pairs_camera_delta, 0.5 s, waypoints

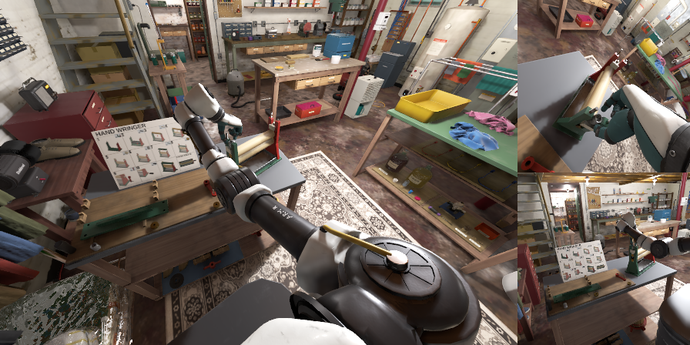R -119 -140 724, -4 71 70, 72 -47 51, 17, tips 15 25 124, 15 70 125, 6 44 71, -10 40 65, -21 39 57. Base. Head -35 43. Camera 674, 2 -70 -71

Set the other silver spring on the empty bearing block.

position x=-29 y=-30 z=-56 rotation rx=-0.3 ry=-10.5 rz=-11.1 grip=+1 thumb thumb_x=+0 thumb_y=+0 thumb_z=+0 index index_x=+0 index_y=+0 index_z=+0 middle middle_x=+0 middle_y=+0 middle_z=+3 ring ring_x=+0 ring_y=+0 ring_z=+1 little little_x=+0 little_y=+0 little_z=+2 | base forward=+0 left=+0 turn_left=+0.0 | head pan=+0.1 tilt=+0.0
